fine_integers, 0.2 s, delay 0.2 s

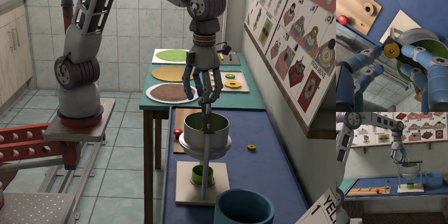R 751 -355 244, 0 0 -100, 60 -80 0, 30, tips 18 -23 146, 18 23 147, -18 22 147, -18 -23 147. Camera 694 -1388 675, -3 91 -42, 100 4 2
75095,-35456,24428,-29750,-9932,4,3013,1845,-2308,14624,1842,2305,14661,-1842,2239,14672,-1842,-2251,14670

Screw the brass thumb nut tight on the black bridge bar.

76614,-36201,24359,-21453,-22859,27,2967,1845,-2290,14620,1842,2272,14711,-1842,2273,14681,-1842,-2285,14678
